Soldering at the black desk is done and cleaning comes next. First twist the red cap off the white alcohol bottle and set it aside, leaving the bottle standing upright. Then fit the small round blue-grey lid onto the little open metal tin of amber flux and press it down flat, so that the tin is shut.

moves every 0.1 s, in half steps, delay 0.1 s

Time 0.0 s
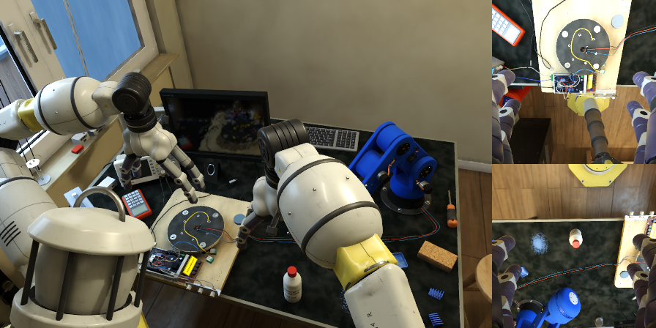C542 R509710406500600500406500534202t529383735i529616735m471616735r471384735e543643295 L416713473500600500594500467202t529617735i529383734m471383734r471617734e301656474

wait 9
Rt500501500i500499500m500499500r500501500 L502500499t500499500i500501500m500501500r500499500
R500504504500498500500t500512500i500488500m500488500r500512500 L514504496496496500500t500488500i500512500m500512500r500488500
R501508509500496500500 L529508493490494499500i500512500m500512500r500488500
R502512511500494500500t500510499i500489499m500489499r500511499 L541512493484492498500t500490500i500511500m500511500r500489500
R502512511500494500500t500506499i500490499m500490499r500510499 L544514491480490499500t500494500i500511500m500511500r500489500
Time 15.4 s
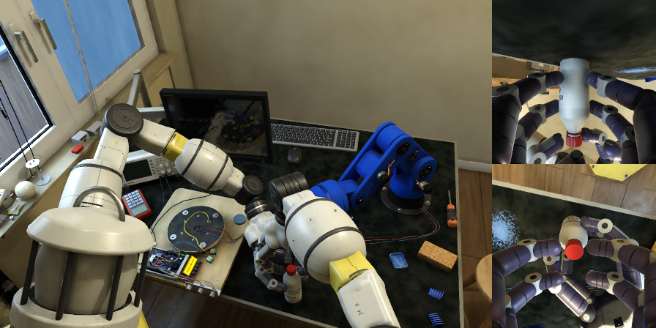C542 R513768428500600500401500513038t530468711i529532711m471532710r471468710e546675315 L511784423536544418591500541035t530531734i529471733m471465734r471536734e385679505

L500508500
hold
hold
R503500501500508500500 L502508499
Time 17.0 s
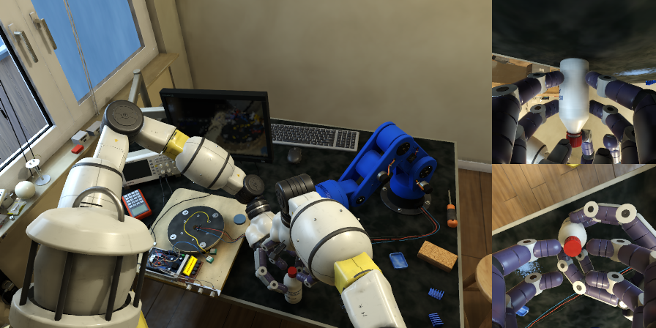C542 R517767426500600501424500565038t530468711i529532711m471532710r471468710e547670312 L511784422535548420592500540035t530531733i529470733m471465734r471536734e387675504

hold
Rt500504500i500495500m500496501r500504501
R501500502
Ri500495500m500495500r500505500
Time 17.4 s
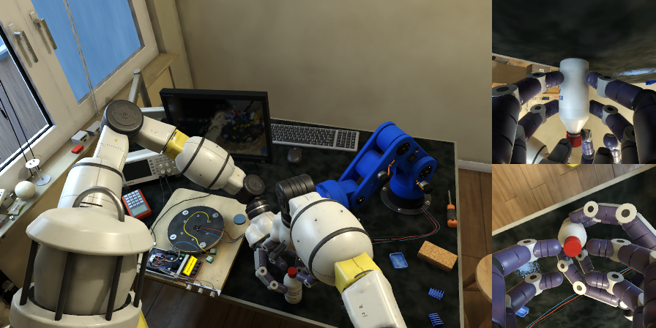C542 R517767426500600501424500565037t530469711i529531711m471532710r471468710e547671312 L511784422535549420592499540035t530531733i529470733m471465734r471536734e387675504

Rt500503500i500495500m500495500r500505500
Ri500495500m500495500r500505500
Rt500503500i500495500m500495500r500505500
Rt500498500i500495500m500495500r500505500
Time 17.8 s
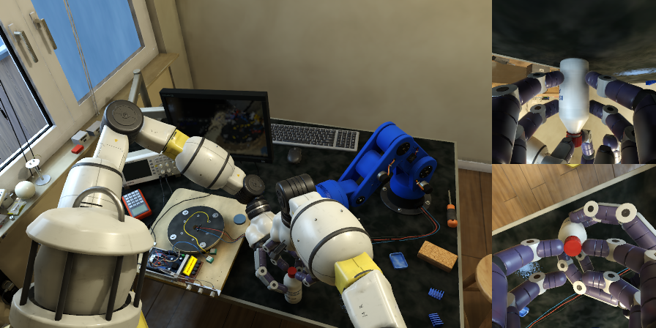C542 R517767426500600500424500565026t530473711i529525711m471525711r471475711e547671312 L511784422535549420592499540035t530531733i529470733m471465734r471536734e387675504

Ri500500499m500495500r500505500
Rm500495500r500505500
Rm500495500r500505500
Rm500495500r500505500
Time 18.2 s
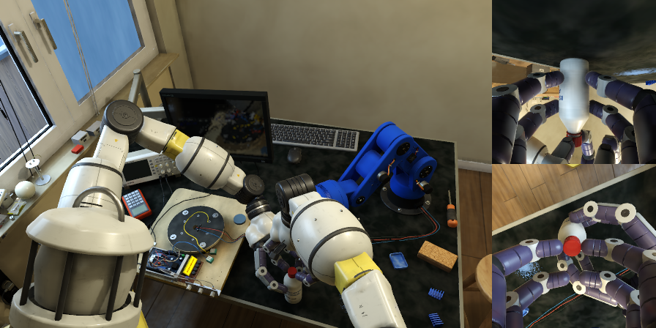C542 R517767426500600500424500565027t530471711i529524711m471519711r471481711e547671312 L511784422535549420592499540035t530531733i529470733m471465734r471536734e387675504

Rm500495500r500505500
Rm500495500r500505500
Rm500495500r500505500
Rt500506498i500495498m500496497r500504497
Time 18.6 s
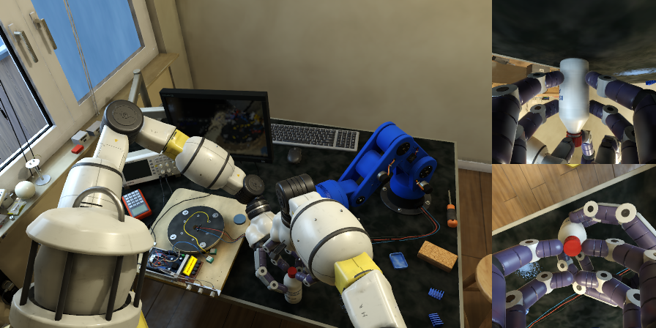C542 R517767426500600500424500565027t530471711i529524710m471513711r471487711e547671312 L511784422535549420592499540035t530531733i529470733m471465734r471536734e387675504

Rt500514495i500485493m500487492r500513492
Rt500519491i500476487m500478485r500522485
Rt500519490i500474485m500476485r500524485
Rt500519490i500473485m500476485r500524485
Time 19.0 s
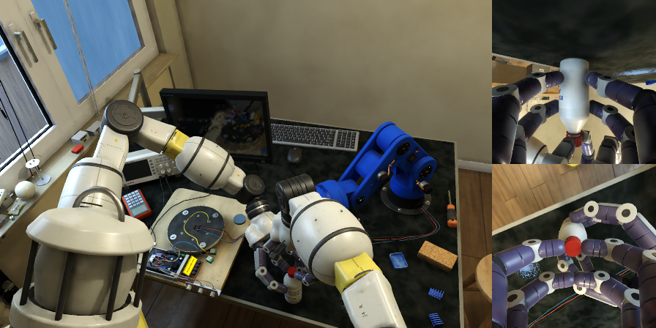C542 R517767426500600501424500565021t530476710i529522710m471510709r471490709e547671312 L511784422535549420592499540035t530531733i529471733m471465734r471536734e387675504

R502500499
hold
hold
hold
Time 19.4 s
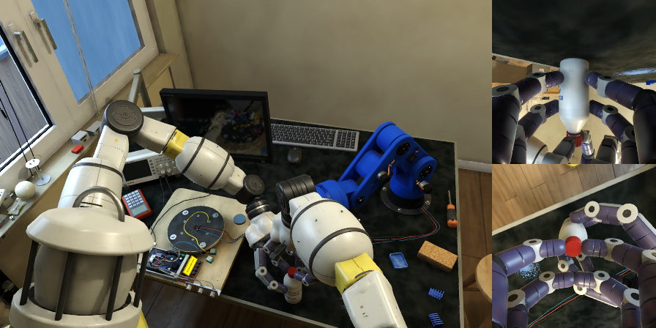C542 R517768425500600501424500564020t530477710i529522710m471510709r471490709e547670312 L511784422535549420592499540035t530531733i529470733m471465734r471536734e387675504

hold
hold
hold
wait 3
R499498503498490501500
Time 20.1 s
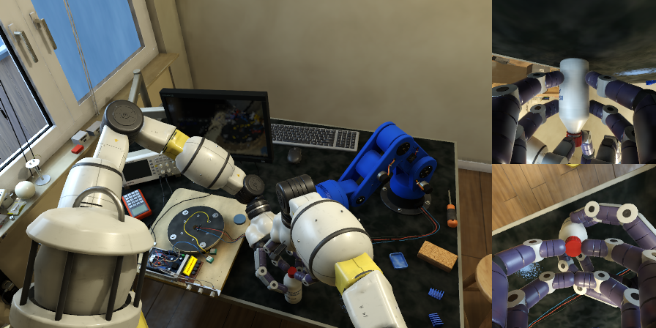C542 R517768425500600501424500565020t530477710i529522710m471510709r471490709e547671312 L511784422535549420592499540035t530531733i529471733m471465734r471536734e387675504

R498498504498480501500
R494500506500472500500
R493500504500466500500
R491500504500462500500
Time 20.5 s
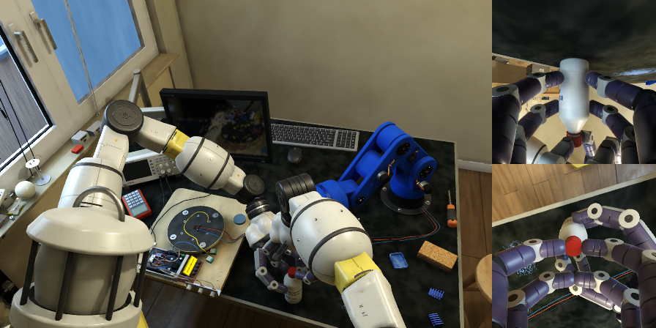C542 R516767426500600500416500554020t530477710i529522710m471510709r471490709e547672313 L511784422535549420591500540035t530531733i529470733m471465734r471536734e387675504

R491500504500462500500
R491500504500462500500
R492500505500462500500
R493500504500466500500
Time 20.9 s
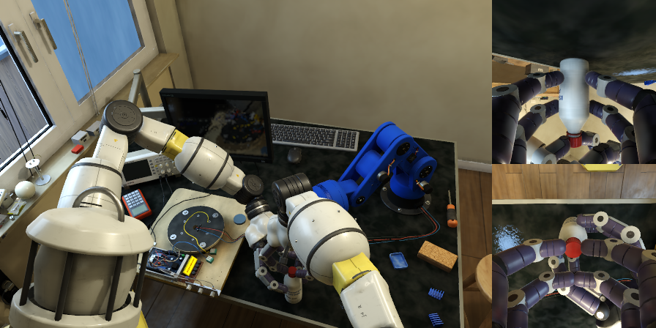C542 R514767427500600500404500530020t530477710i529522710m471510709r471490709e547674313 L511784423536548420591500541035t530530733i529470733m471465734r471536734e386675504

R495500503500474500500
R498500504498484501500
hold
hold
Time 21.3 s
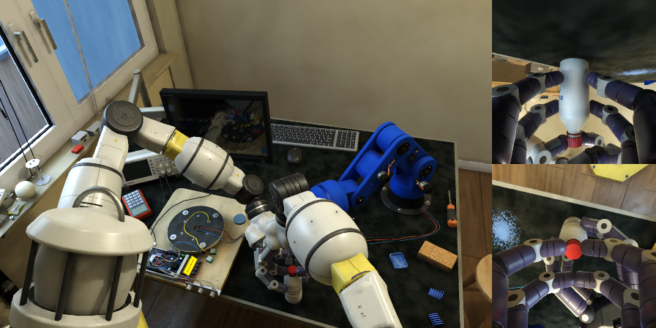C542 R513767427500600500401500511019t530477710i529522710m471510709r471490709e547675314 L511784423536548420591500541035t530530733i529470733m471465734r471536733e386675504

R501500502500500500500
hold
hold
R501500502500500500500
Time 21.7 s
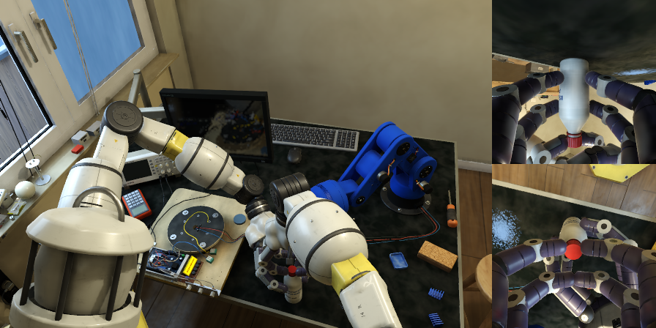C542 R513767427500600500401500511019t530478710i529522710m471510709r471490709e547675314 L511784423536547420591500541035t530530733i529470733m471465734r471536733e386676504

hold
hold
hold
Rt499515492i500477488m500479488r500521488
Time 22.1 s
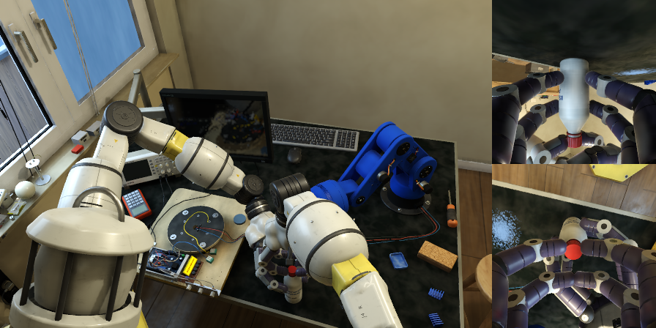C542 R513767427500600501401500512019t530478710i529522710m471510709r471490709e547675314 L511784423536548420591500541035t530530733i529470733m471465734r471536733e386675504

Rt500506497i500490496m500491496r500509496
Rt500499500i500500501m500501500r500499500
Rt500497500i500502500m500504500r500496500
R501502502t500496499i500504499m500506499r500494499
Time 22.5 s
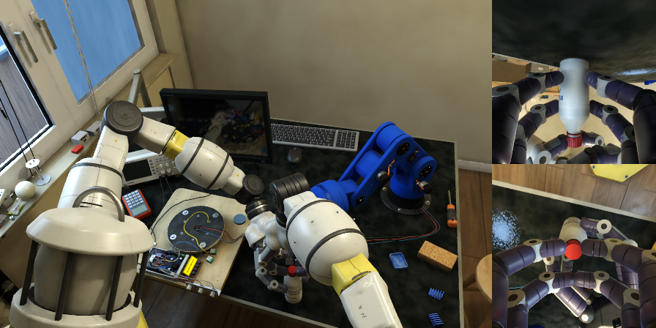C542 R513767427500600501401500512021t530476711i529523710m471510710r471490710e547675314 L511784423536548420591500541035t530530733i529470733m471465734r471536734e386675504

Rt500488501i500512499m500519500r500481500
Rt500488502i500514500m500518501r500482501
Rt500496500i500508500
Rt499504499i500498501
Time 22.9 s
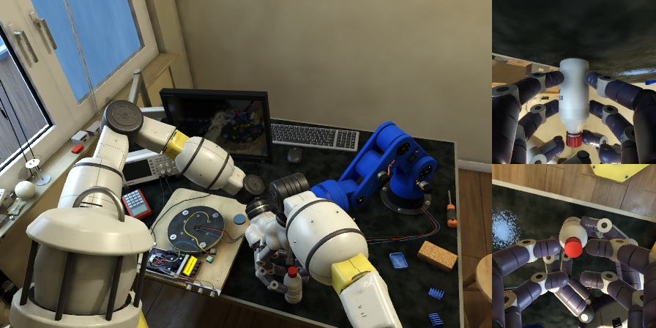C542 R513767427500600500401500511043t530465712i529533710m471526710r471474710e547675314 L511784422536548420591499541035t530531733i529470733m471465734r471536734e386675504

hold
hold
Rt500501500i500498500
hold
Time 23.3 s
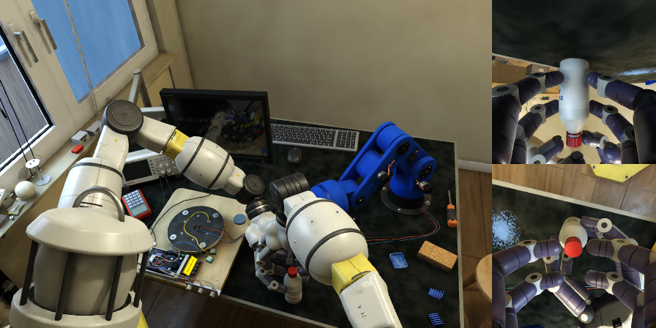C542 R513767427500600500401500511037t529469711i529531711m471531710r471469710e547675314 L511784422536549420591499541035t530531733i529470733m471465734r471536734e387675504

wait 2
L500516500
L500518500
R501502502500506500500
R504502502500516500500 L500520500
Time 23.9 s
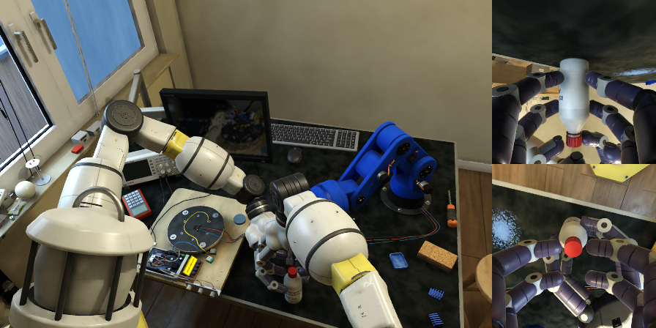C542 R513767427500600500401500511037t529469711i529531711m471531710r471469710e547675314 L511784422536549420591499540035t530531733i529470733m471465734r471536734e387675504

R508500502500526500500 L500522500
R510500501500530500500 L500524500
R511502498500534500500 L500526500
R511502498498534501500 L500528500
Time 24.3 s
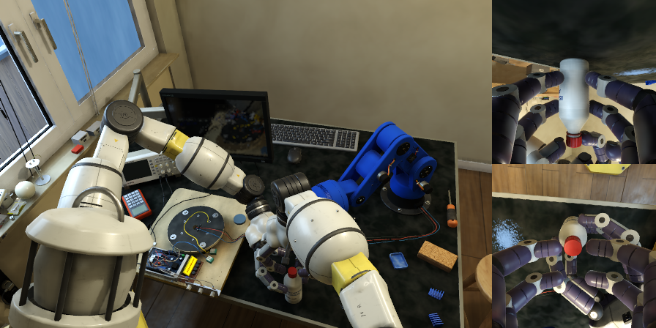C542 R514767427500600500404500528037t529469711i529531711m471531710r471469710e547674314 L511784422536549420591499540035t530531733i529470733m471465734r471536734e387675504

R509502499498530501500
R506502498500524500500
R504502500500514500500
R503500501500504500500
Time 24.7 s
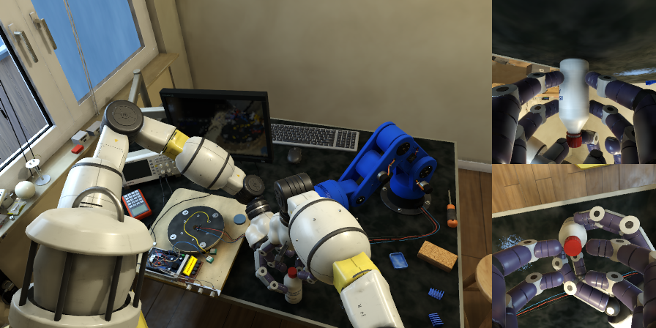C542 R516767426500600500413500549037t529469711i529531711m471531710r471469710e547672313 L511784422536549420591499540035t529531733i529470733m471465734r471536734e387675504

hold
hold
hold
hold
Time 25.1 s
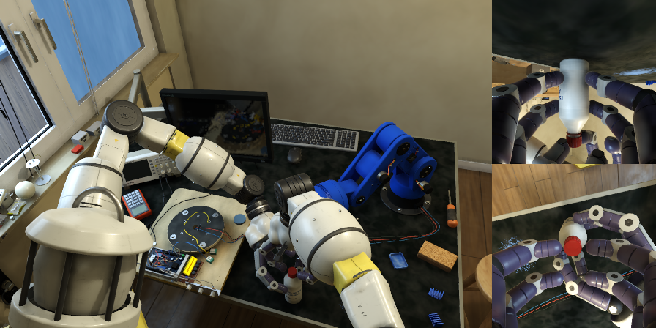C542 R516767426500600500414500551037t529469711i529531711m471531710r471469710e547672313 L511784422536549420592499540035t529531733i529471733m471465734r471536734e387675504

hold
R502502503
hold
hold
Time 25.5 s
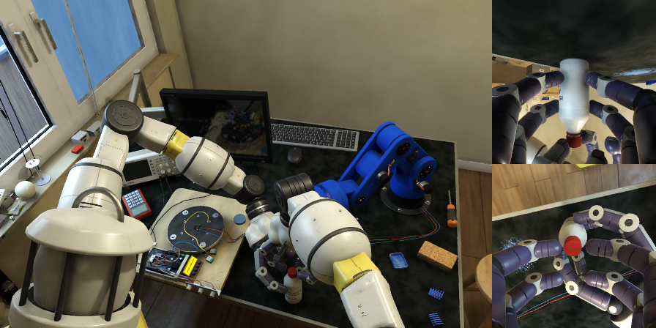C542 R516767426500600500414500551037t529469711i529531711m471531710r471469710e546672313 L511784422535549420592499540035t529531733i529471733m471465734r471536734e387675504

hold
Rt500505500i500495500m500495501r500505501
R502502499
Ri500495500m500495500r500505500
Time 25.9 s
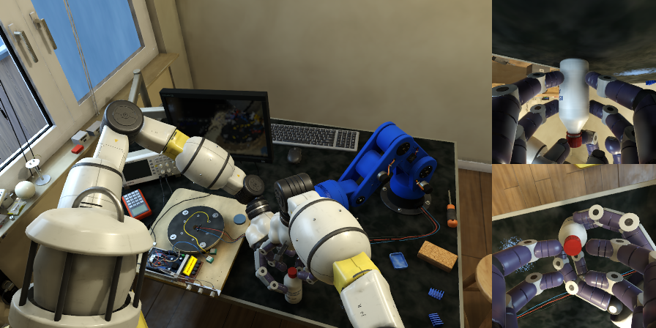C542 R516767426500600500414500551035t529470711i529530711m471530710r471470710e546672313 L511784422535549420592499540035t529531733i529471733m471465734r471536734e387675504

Rt500503500i500495500m500494500r500506500
Ri500495500m500494500r500506500
Rt500498500i500499500m500495500r500505500
Rm500494499r500506499
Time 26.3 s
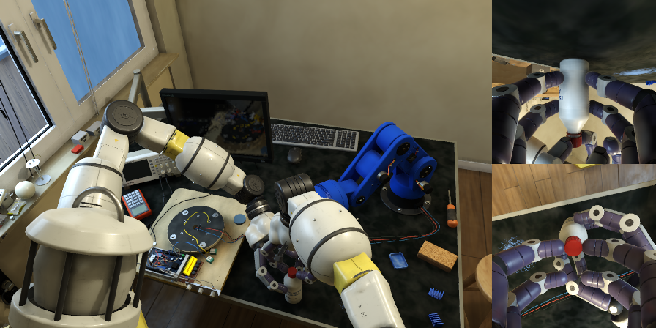C542 R516767426500600500414500551025t529474711i529524711m471523711r471477711e547672313 L511784422535549420592499540035t529531733i529471733m471465734r471536734e387675504

Rm500494499r500505499
Rm500495500r500505500
Rm500495500r500505500
Rm500495500r500505500
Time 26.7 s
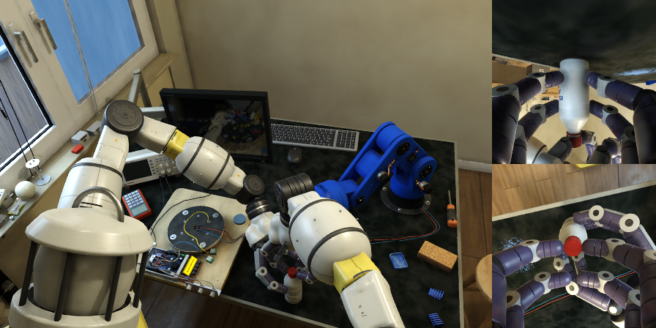C542 R516767426500600500414500551027t529472711i529525711m471516710r471483710e547672313 L511784422535549420592499540035t529531733i529471733m471465734r471536734e387675504

Rm500495500r500505500
Rm500495500r500505500
Rt500508497i500492496m500494496r500506496
Rt500514494i500482491m500485490r500515490
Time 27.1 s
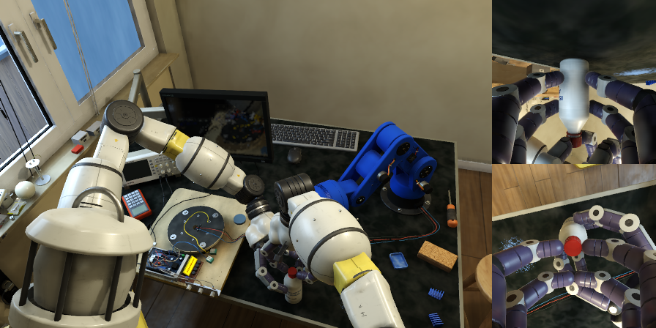C542 R516767426500600500414500551027t529472711i529525711m471511711r471488711e547672313 L511784422535549420592499540035t529531733i529471733m471465734r471536734e387675504

Rt500519490i500474485m500477484r500523484
Ri500474485
Rt500519490i500473485m500476485r500524485
R502500499t500518491
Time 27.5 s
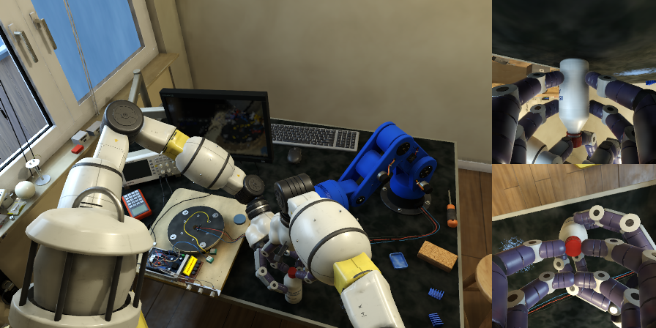C542 R516768426500600500414500551021t529476710i529522710m471510708r471490708e547672313 L511784422536549420592499540035t529531733i529471733m471465734r471536734e387675504

hold
hold
hold
hold
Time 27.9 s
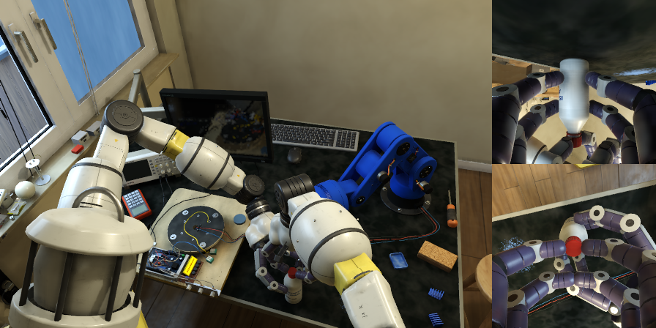C542 R516767426500600500414500551020t529477710i529523710m471509709r471490709e547672312 L511784422536549420591499540035t529531733i529470733m471465734r471536734e387675504

hold
hold
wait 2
R499500503500490500500
R498500504500480500500
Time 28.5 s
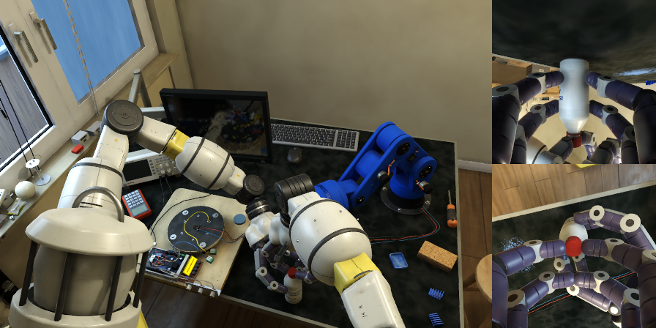C542 R516767426500600500414500551020t529477710i529523710m471509709r471490709e547672313 L511784422536549420591499540035t529531733i529470733m471465734r471536734e387675504

R495502503500476500500
R495502503500478500500
R498502504498484501500
hold
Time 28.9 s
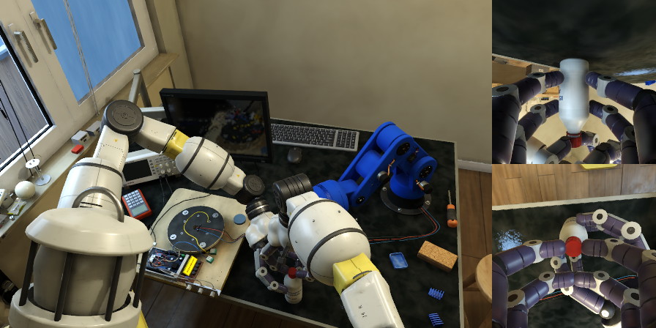C542 R515767426500600500407500538021t529477710i529523710m471509709r471490709e547673313 L511784422536549420591499541035t529530733i529470733m471465734r471536734e387675504

hold
hold
R498502504500486500500
R495502503500474500500
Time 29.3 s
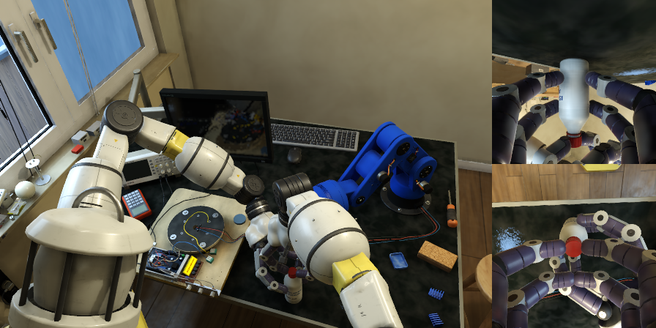C542 R515767426500600500407500536020t529477710i529523710m471509709r471490709e547673314 L511784422536549420591499541035t529530733i529470733m471465734r471536734e387675504

R497502502500480500500
hold
hold
R497500502501484502500
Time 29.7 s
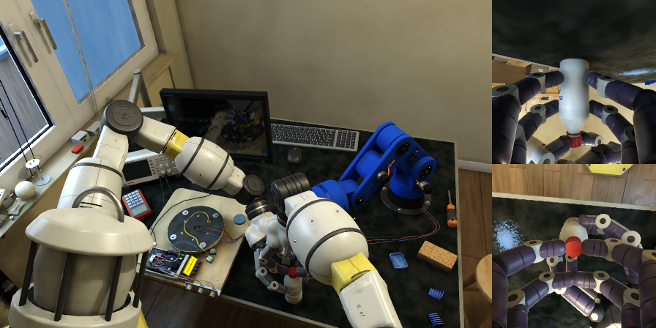C542 R514768426501600500403501525020t529477710i529523710m471509709r471490709e547674314 L511784422536549420591499541035t529530733i529470733m471465734r471536734e386675504

R495500503501472502500
R497502502500478500500
hold
hold
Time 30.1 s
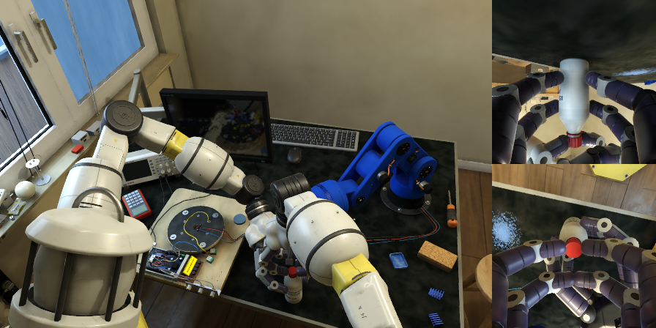C542 R513768427500600500401500512020t529477710i529523710m471509709r471490709e547675314 L511784422536548420591499541035t529530733i529470733m471465734r471536734e386675504

L500528500
R499502503500496500500
R497502502500482500500
R494502502498470501500
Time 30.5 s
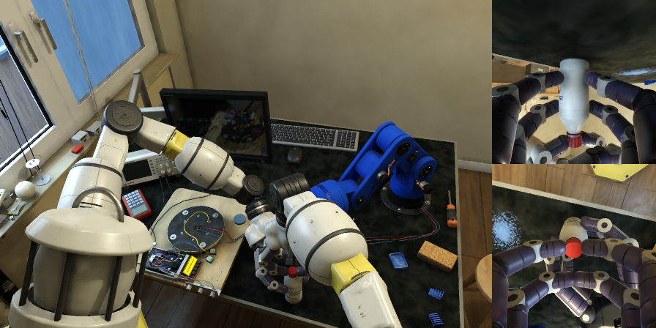C542 R513767427500600500401500512020t529477710i529523710m471509709r471490709e547675314 L511784422536548420591499541035t529530733i529470733m471465734r471536734e386675504

R497502502498478501500
R500502504500490500500
hold
hold
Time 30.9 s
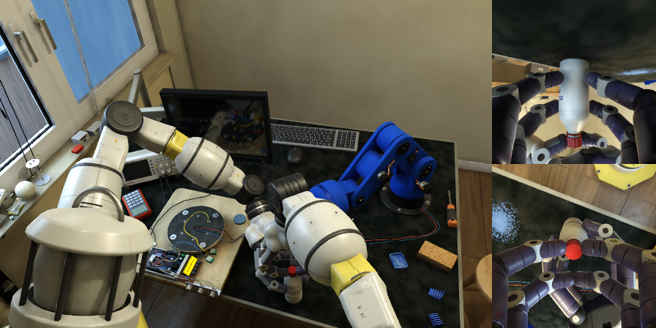C542 R512767427500600500400500498019t529478710i529522710m471509709r471490709e547676314 L511784423536548420591500541035t529530733i529470733m471465734r471536733e386676504

R501502502500500500500
hold
hold
hold
